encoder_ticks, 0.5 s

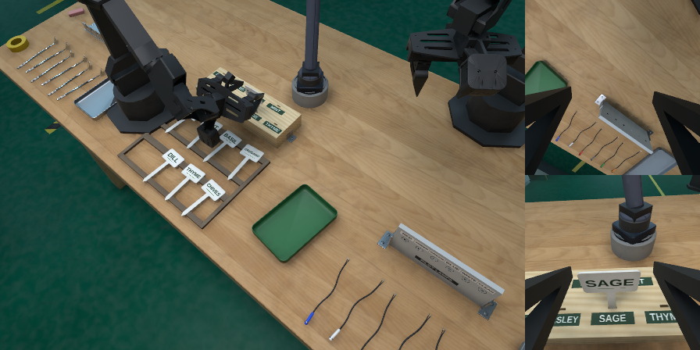R joints 47 4 127 64 78 49, 122 -141 132, -72 51 -46, 57 82 1, 66. L joints 47 -4 81 2 102 48, 281 221 296, -1 -3 -100, -1 100 -3, 66. Camera 766 10 770, -53 -12 -84, -11 99 -8
2583,2095,3492,2777,2933,2606,66,2586,2001,2970,2070,3212,2595,66

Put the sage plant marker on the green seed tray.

2605,2134,3514,2805,2896,2559,66,2586,2000,2970,2070,3213,2595,66
